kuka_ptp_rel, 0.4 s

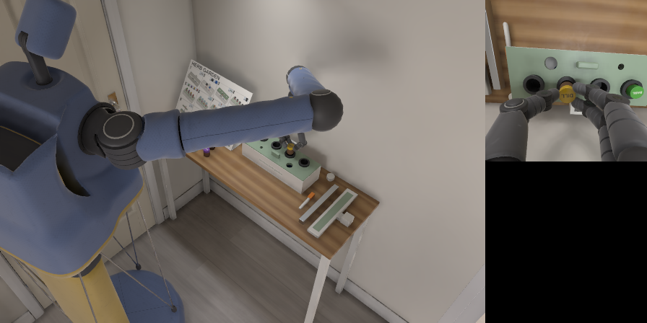R joints 102 57 -122 95 -67 4 53, 753 -496 155, 0 1 -100, 27 96 1, 21, tips 0 -23 176, 15 21 178, -15 20 178. Torso joints 825. Base. Camera -536 -935 1441, 61 32 -72, 47 -88 0

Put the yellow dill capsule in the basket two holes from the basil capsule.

PTP_REL {A1 -2.71, A2 -0.53, A3 0.13, A4 -1.14, A5 2.04, A6 -1.12, A7 -0.38}
GRIP(5.9)
